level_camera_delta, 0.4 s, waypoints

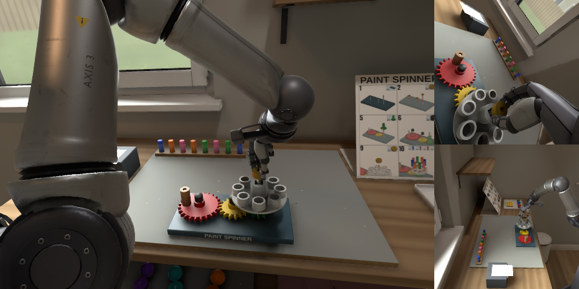R 73 290 477, -1 100 -1, -18 1 98, 22, tips 13 20 105, 20 56 105, 5 54 105, -9 36 47. Base. Camera 435, -3 43 90, 100 6 0

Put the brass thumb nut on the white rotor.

R500509500500500500485t501514497i499492498m500495498r500500500
